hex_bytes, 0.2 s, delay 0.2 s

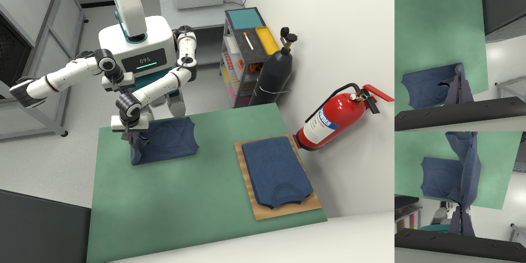R -335 746 566, 5 100 1, -99 5 -15, 4. L -299 747 354, -26 97 -4, -95 -26 -15, 7. Base. Camera 1823, -2 88 47, 100 2 0

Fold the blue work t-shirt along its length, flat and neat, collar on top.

7FC78587F7E580881CFC380176685381C8017E2F0C800800800
